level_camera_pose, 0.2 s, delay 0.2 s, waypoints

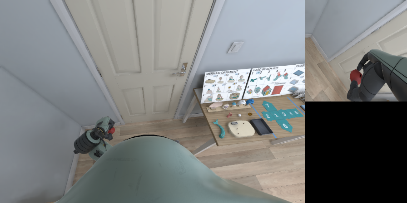R -261 675 249, 24 97 9, -35 0 94, 24, tips 23 27 129, 22 86 131, 8 54 76, -14 52 67. Base. Head -6 55. Camera 1662, 0 82 57, 100 0 0
R435669312524597509465500594024t500500500i500500500m500500500r500500500 B500500500 E500500

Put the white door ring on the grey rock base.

R435669312525597509465500594009t500506498i501494498m500499501 B513500517
